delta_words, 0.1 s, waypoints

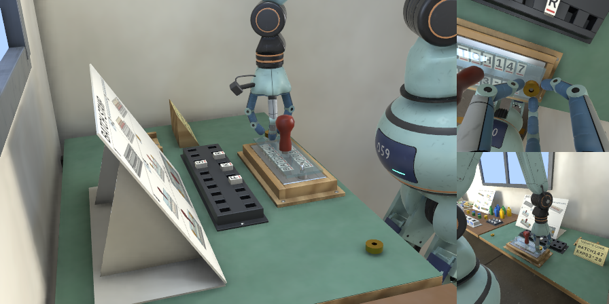R 74 421 1140, -1 100 0, -4 0 100, 33, tips 0 -25 146, 20 13 146, -21 13 146. Base. Camera 1307, -2 38 92, 100 5 0

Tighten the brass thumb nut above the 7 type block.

R left 2 ccw 15 close 1t500500500i501500500m500500500 B500500500
